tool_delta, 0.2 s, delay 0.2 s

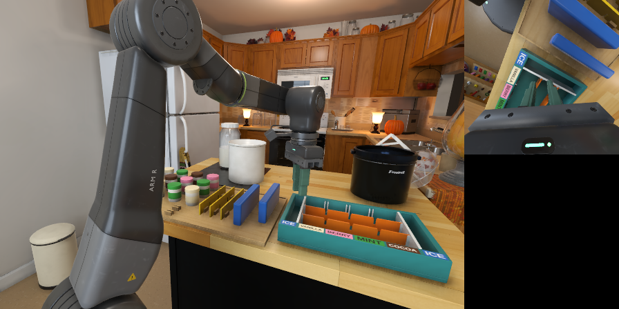R 183 215 562, 1 100 0, -19 0 98, 22. Base. Camera 337, 0 22 98, 100 -2 0

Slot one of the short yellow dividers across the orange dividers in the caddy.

R554533498500501465500 B500500500
